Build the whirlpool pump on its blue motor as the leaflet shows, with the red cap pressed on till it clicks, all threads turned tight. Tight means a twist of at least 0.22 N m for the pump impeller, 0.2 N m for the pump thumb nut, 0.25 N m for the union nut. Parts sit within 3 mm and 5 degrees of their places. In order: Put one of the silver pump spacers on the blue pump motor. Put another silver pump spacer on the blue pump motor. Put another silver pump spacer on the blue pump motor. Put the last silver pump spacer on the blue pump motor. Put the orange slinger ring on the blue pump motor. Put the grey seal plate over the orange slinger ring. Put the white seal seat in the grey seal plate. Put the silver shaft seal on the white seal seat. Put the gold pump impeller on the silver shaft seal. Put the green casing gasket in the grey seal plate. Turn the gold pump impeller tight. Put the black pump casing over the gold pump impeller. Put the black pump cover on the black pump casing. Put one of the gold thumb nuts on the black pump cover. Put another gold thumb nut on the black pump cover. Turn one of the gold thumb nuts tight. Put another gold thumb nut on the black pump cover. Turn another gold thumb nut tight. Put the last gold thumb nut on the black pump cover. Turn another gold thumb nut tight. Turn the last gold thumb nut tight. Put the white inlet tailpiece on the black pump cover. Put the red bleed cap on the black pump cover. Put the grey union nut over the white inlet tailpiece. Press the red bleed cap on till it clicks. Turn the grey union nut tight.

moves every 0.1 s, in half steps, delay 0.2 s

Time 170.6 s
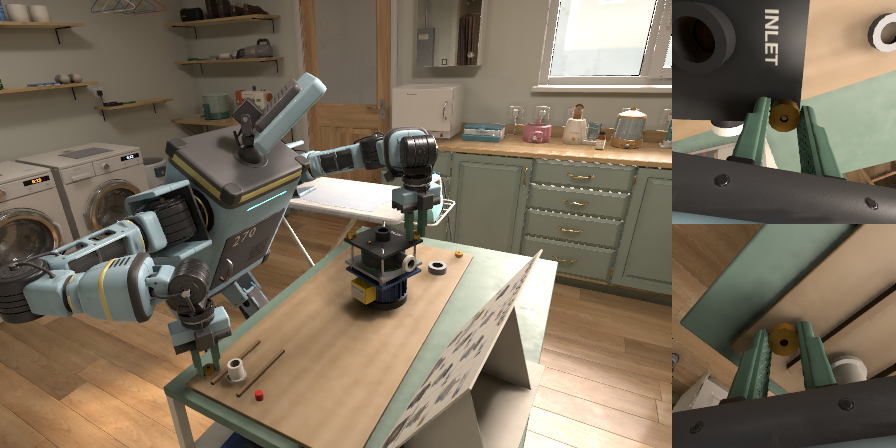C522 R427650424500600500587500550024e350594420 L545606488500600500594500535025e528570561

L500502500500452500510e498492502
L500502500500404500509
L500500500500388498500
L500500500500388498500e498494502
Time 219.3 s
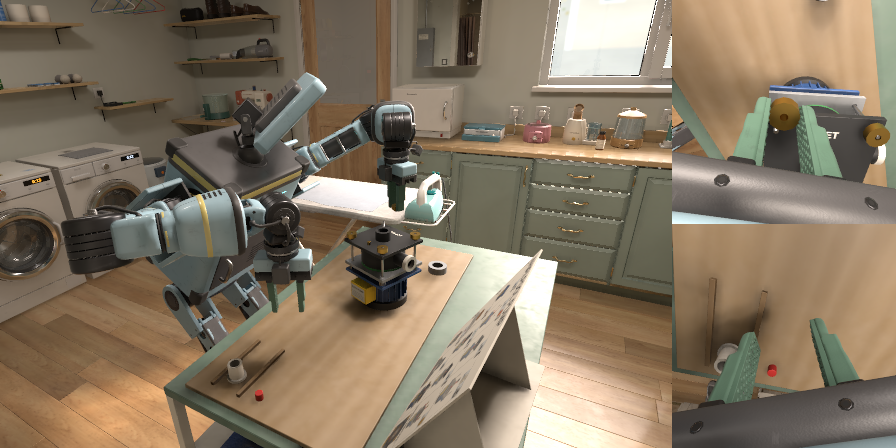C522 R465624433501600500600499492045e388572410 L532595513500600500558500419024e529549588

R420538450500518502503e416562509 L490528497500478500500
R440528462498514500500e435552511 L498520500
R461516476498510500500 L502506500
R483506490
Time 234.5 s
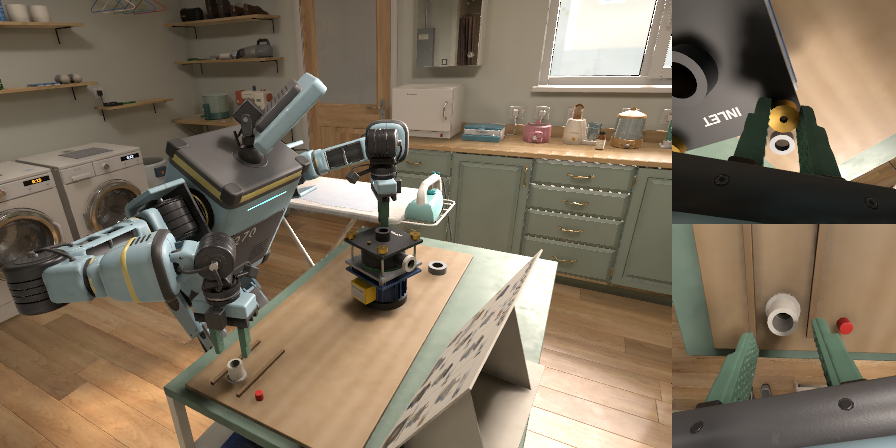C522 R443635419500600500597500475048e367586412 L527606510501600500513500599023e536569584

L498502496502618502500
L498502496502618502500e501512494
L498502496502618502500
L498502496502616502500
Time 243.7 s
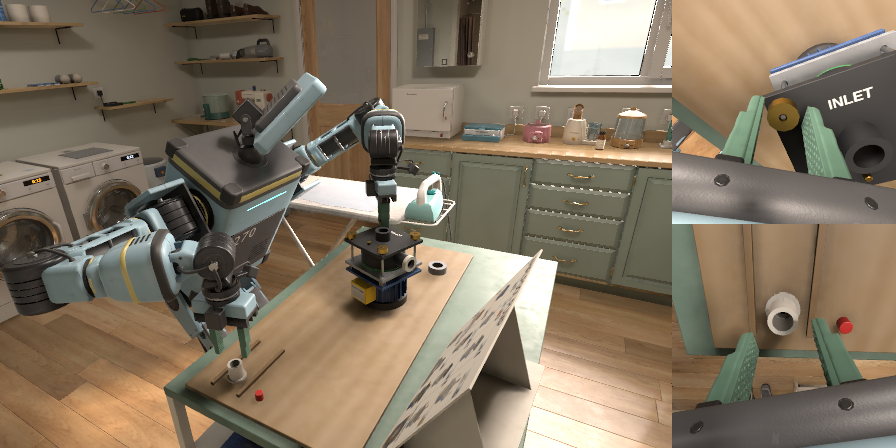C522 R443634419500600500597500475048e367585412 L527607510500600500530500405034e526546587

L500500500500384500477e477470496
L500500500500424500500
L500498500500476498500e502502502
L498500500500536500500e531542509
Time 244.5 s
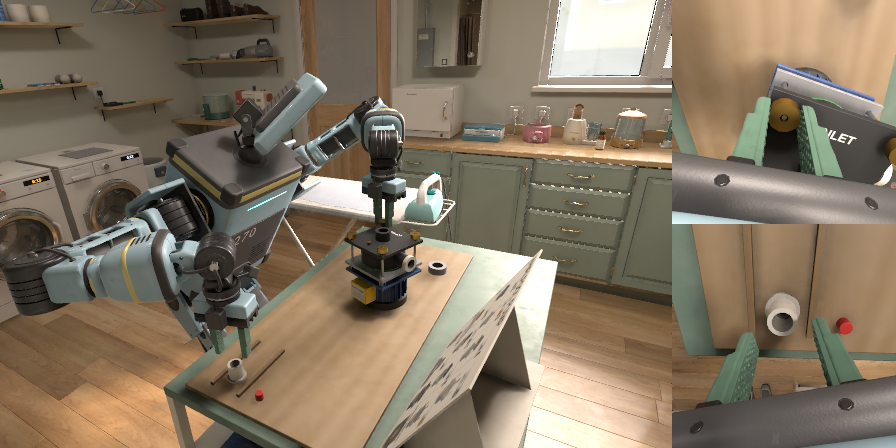C522 R443634419500600500597500475048e367585412 L527607510500600500554500416024e528549587

L500500498500614502500e514526499
L500500498500616502500
L500500498500616502500e512526497
L500500498502614502500
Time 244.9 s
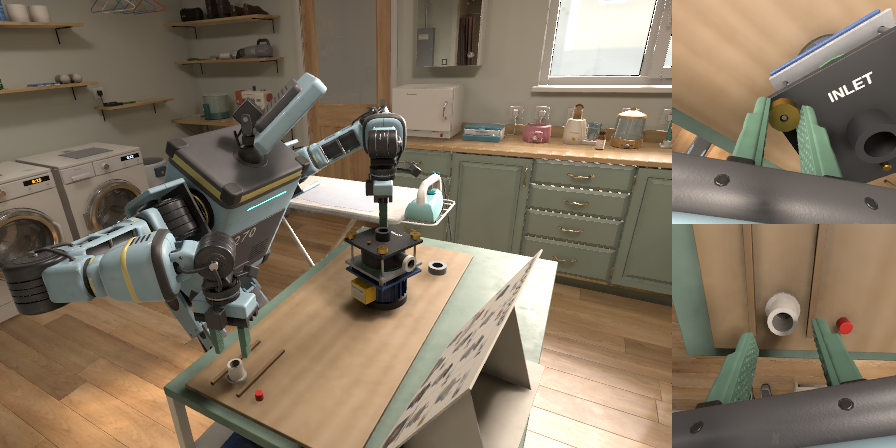C522 R443634419500600500597500475048e367585412 L527607510500600500469500405024e532555587

L500500498500614500500e508518495
L500500496500612500500e504510498
L500500496500608500500e504510496
L498500496500608502500
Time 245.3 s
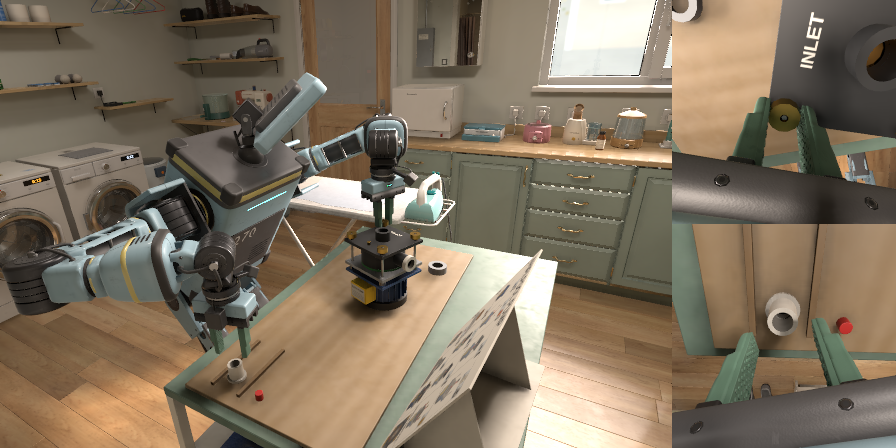C522 R443634419500600500597500475048e367585412 L527607510500600500407500462024e533559587

L498500496500612502500e506516495
L498500496500614502500
L498500496500614500500
L498500498500616500500e506518495
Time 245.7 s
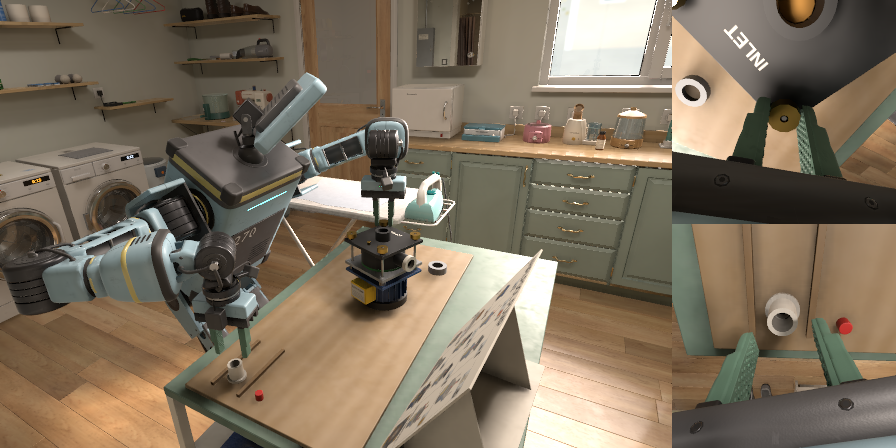C522 R443635419500600500597500474048e367585412 L527607510500600500410500544024e535563586

L498500498500616502500
L498500498500584502500
L498500498500538502500
hold
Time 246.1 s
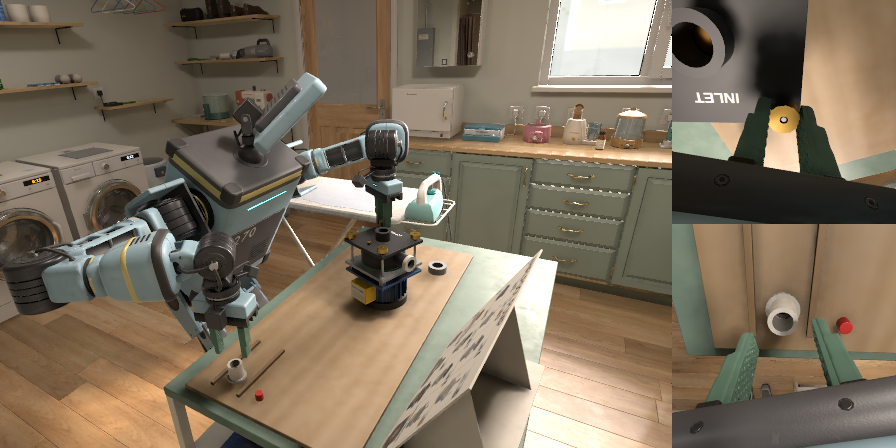C522 R443634419500600500597500475048e367585412 L527607510500600500468500595023e536568585

hold
L498500498500540500500e500500498
L498500498502582502500
L498500498502596502500e501510494
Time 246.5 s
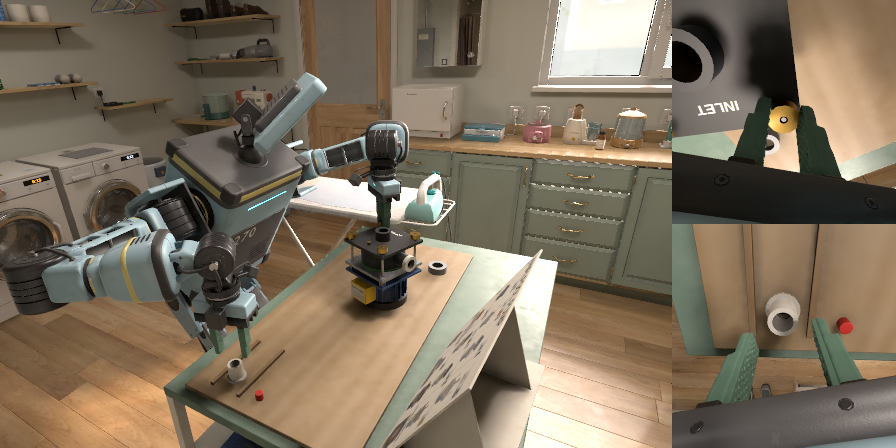C522 R443634419500600500597500475048e367585412 L527607510500600500484500599023e536568585

L498500498500598502500
L498500498500598502500
L498500498502598500500e498494498
L498500496500600500500e496484500
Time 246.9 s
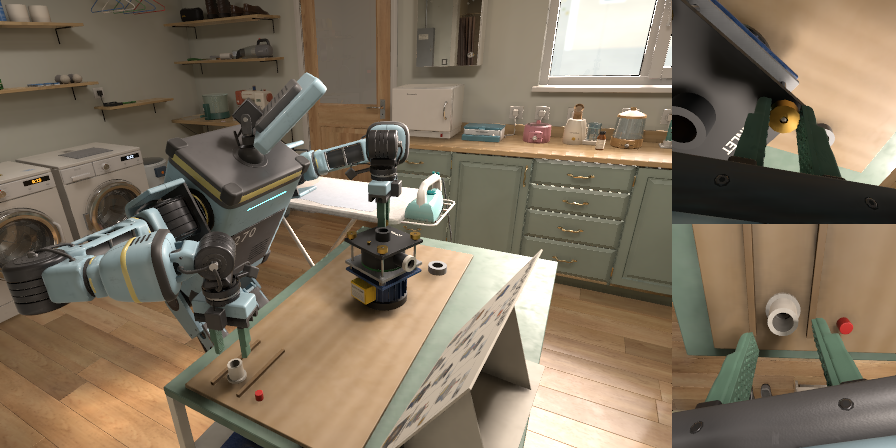C522 R443634419500600500597500475048e367585412 L527607510500600500554500584023e537571584

L498500496500600502500
L498500496500600502500e502510496
L498500496500594502500
L498500496500560500500
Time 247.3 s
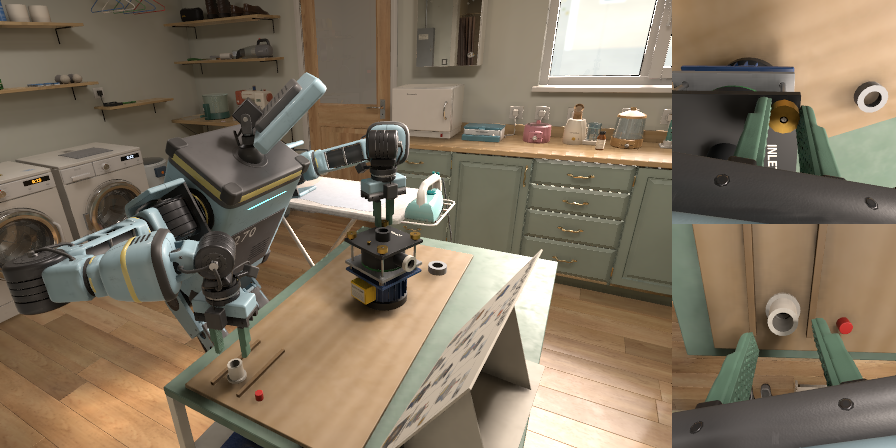C522 R443635419500600500597500475048e367586412 L527607510500600500596500526023e537571584

L498500498500524500500
hold
hold
L498500498500502500510
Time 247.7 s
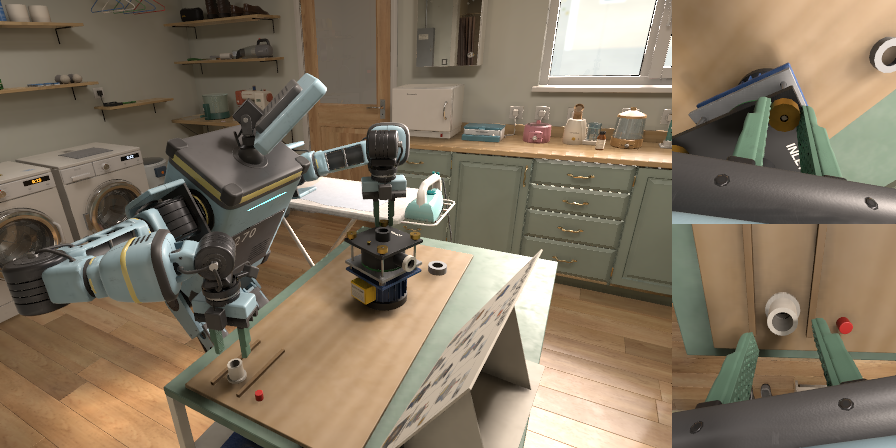C522 R443634419500600500597500474048e367586412 L527607510500600500600500501024e537572584

hold
hold
hold
L500498502
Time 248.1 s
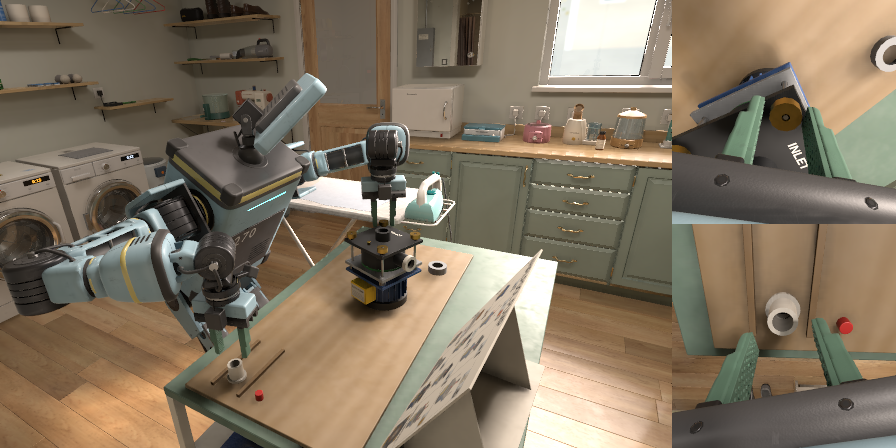C522 R443634419500600500597500474048e367586412 L527607510500600500600500500034e537572584

L500486502500494500500
L500472500500482500500
L498468496500452500500e492472497
L493470495500424500500e490468497
L489476493500412498500e484452498
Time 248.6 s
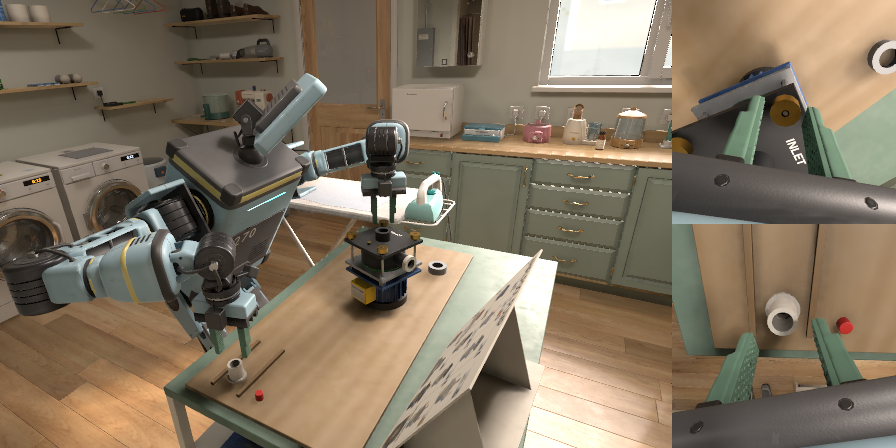C522 R443634419500600500597500474048e367586412 L527603510500600500599500511034e536568583

L487480489500410498500e482452498
L482484486500410500500e483462492
L478494484500410500503e485472488
L478498482498410498500e487478487
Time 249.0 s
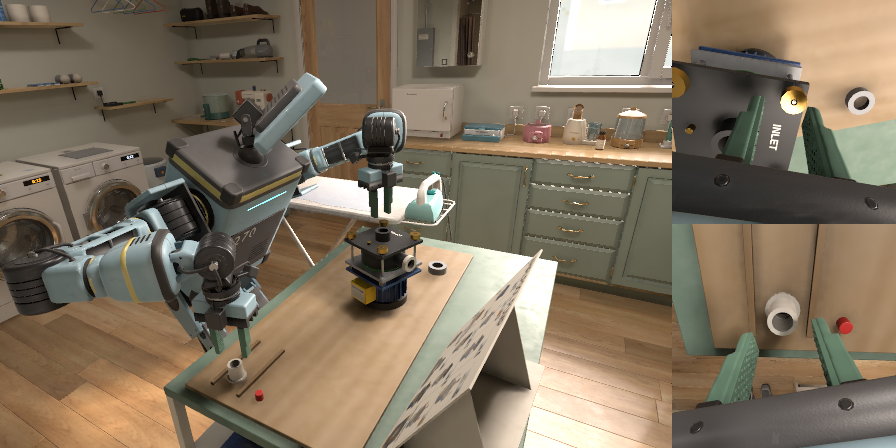C522 R443634419500600500597500475048e367585412 L524598508500600500571500570034e532559582

L478500482498410498500e486480485
L478498482500412500500e484478486
L478498482500410500500e484478486
L476500482500410500500e482476486
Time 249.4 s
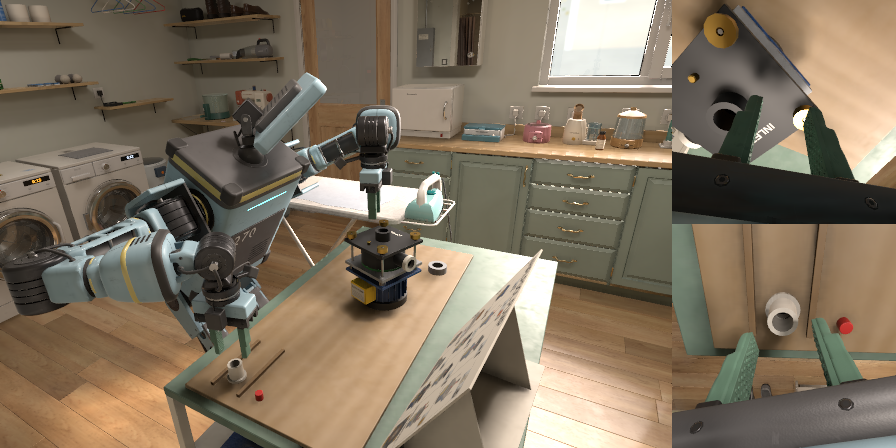C522 R443634419500600500597500475048e367585412 L520597504500600500511500599037e529554579

L478500484500410500503e480476486
L478500482498410498500e480476486
L478500482498410498500e478474486
L476500482500412500500
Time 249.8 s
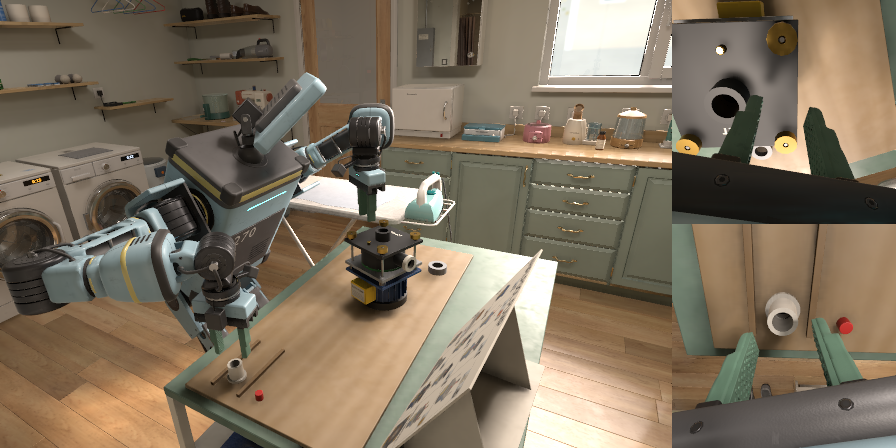C522 R443635419500600500597500475048e367585412 L515597500500600500445500584040e525549575

L478500482500410500500e488494481
L478502482498410500500e490496483
L480506484498410500500e496506482
L480512486500410500500
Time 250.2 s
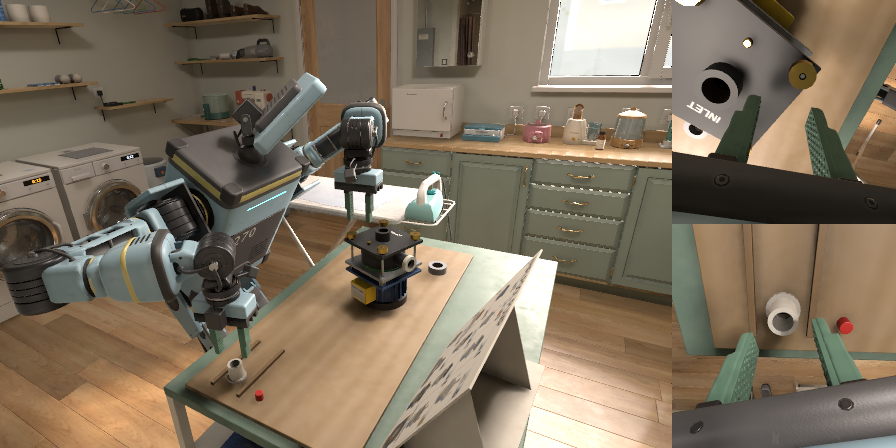C522 R443634419500600500597500474048e367585412 L510597496500600500405500530040e521546571

L485518488500410500500e496504484
L489522493500410498500e499506490
L494528497500416500500e499504494
L498530498500446500500
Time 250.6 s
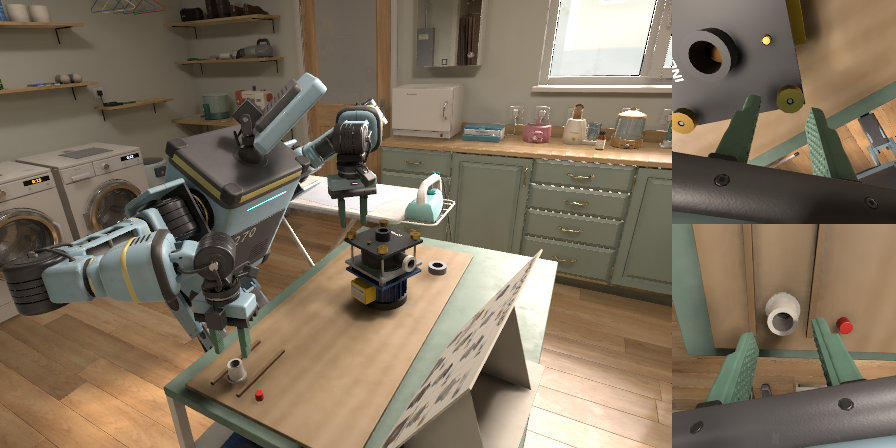C522 R443634419500600500597500475048e367585412 L506600493500600500407500463040e521547568

L500528500500478500471
L500520500
hold
L500500498498500500500
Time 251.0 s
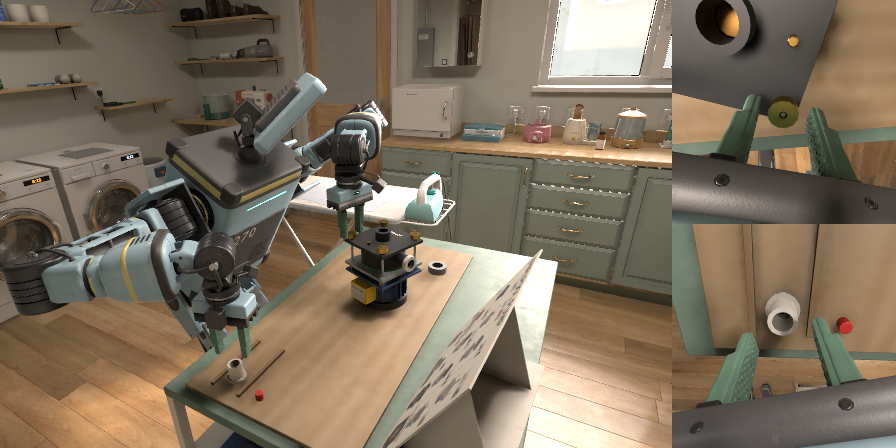C522 R443634419500600500597500475048e367585412 L505606493500600501425500434028e521548568

hold
hold
L500500500500502500500
hold
hold
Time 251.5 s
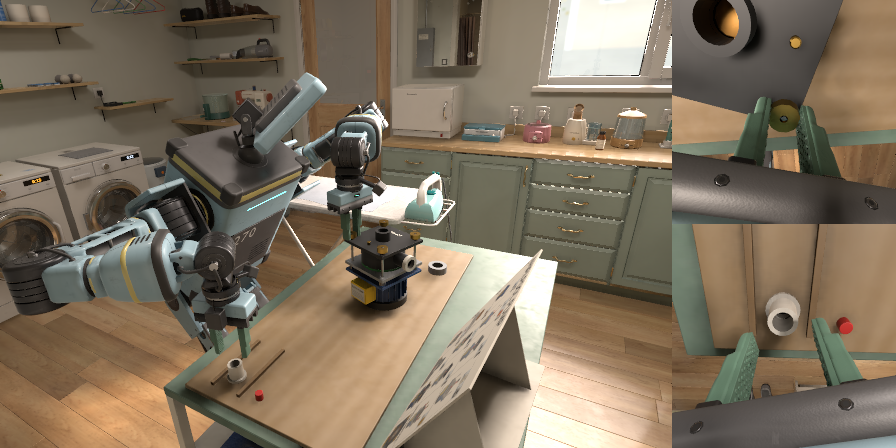C522 R443634419500600500597500475048e367585412 L505607493500600501425500434023e521548568

L500500498500542500500
L500500498500582500500e512520499
L500500498500594500500
L500500498500594502500e512522499
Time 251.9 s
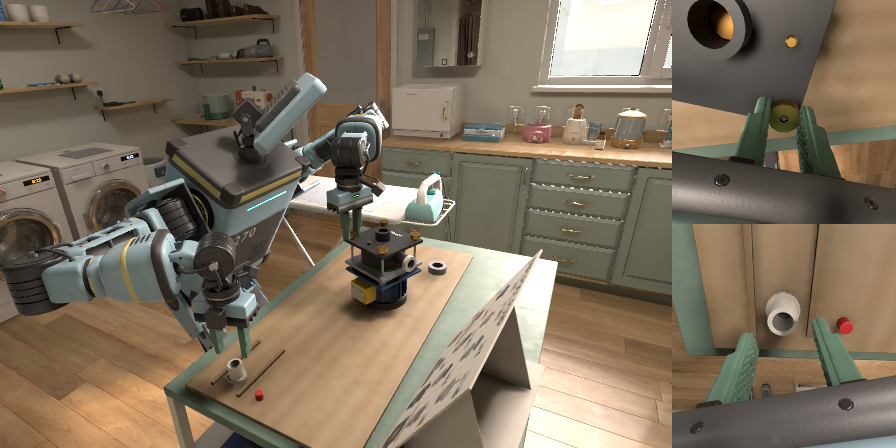C522 R443634419500600500597500475048e367585412 L505607493500600500412500452023e523550567

L500500498500596502500
L500500498500596502500
L500500498500596502500e510522495
L500500498500596500500
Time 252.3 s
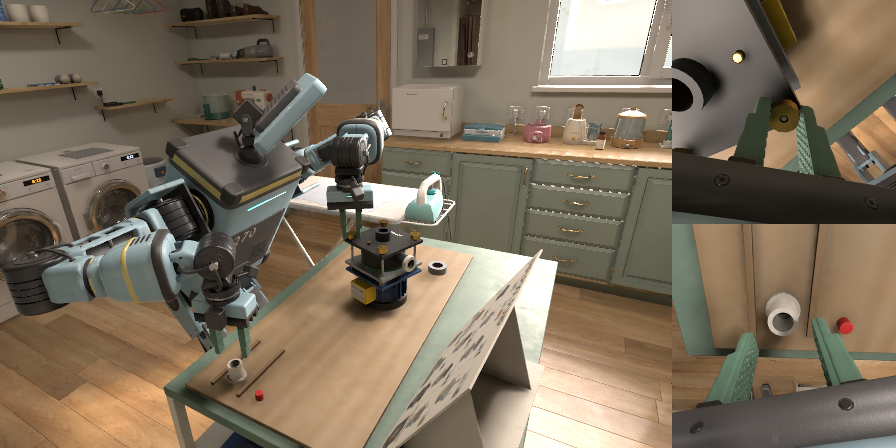C522 R443634419500600500597500475048e367586412 L505607493500600500402500522023e525556567

L500500500500598500500
L500500500500598500500e508520495
L500500500502598500500
L500500500502592500500e504514496
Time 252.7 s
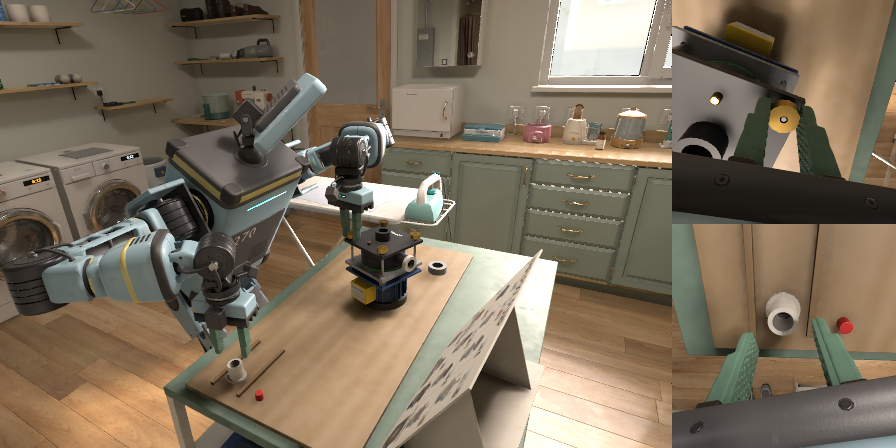C522 R443634419500600500597500474048e367585412 L505607493500600500441500580025e527560566

L500500498500558502500
hold
L502500498500504500500
hold
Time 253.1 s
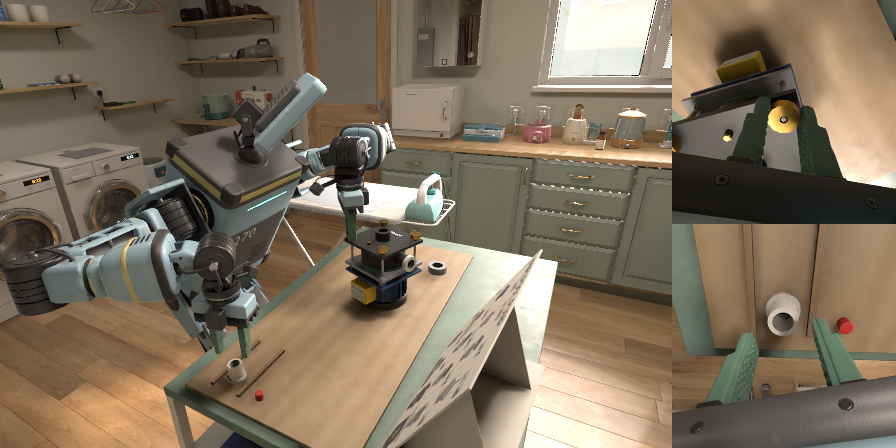C522 R443634419500600500597500475048e367586412 L505607493500600500489500599024e528563565

hold
L500500498500536500500
L500500498500576500500
L500500498500592500500e504514496
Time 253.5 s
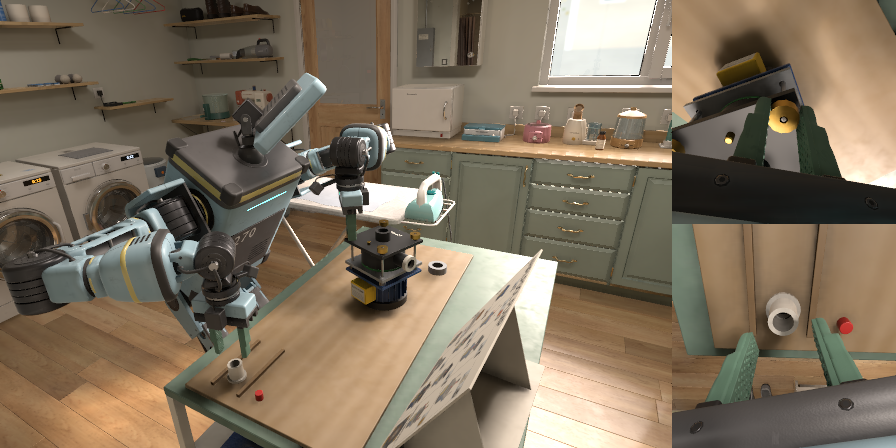C522 R443634419500600500597500475048e367586412 L505607493500600500494500600023e528564565

L500502498500594500500
L500502498500594500500
L498502498500588502500e501512494
L498500498500554502500
